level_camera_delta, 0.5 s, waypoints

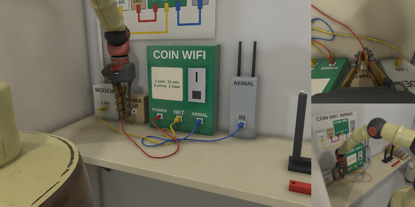R -119 284 977, 4 100 7, -89 0 45, 10. Camera 350, -1 25 97, 100 3 0

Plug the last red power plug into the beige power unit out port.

R506500512500500500490
